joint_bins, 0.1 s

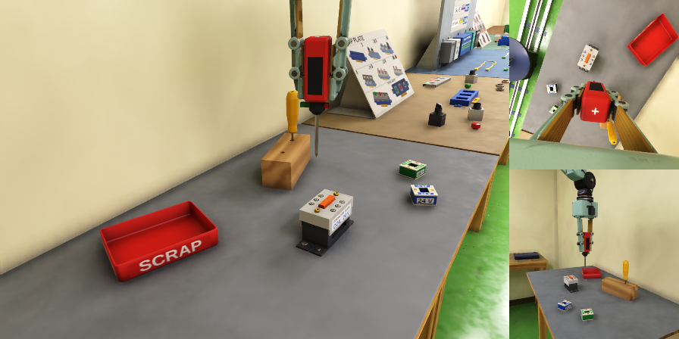R joints -20 46 74 0 59 -88, 906 323 256, 2 0 -100, 95 31 2, 41. Torso joints 161. Base. Camera 575 903 393, 59 -70 -41, -78 -62 -6

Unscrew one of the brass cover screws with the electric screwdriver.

124 125 137 128 122 132 44 128 128 128 128
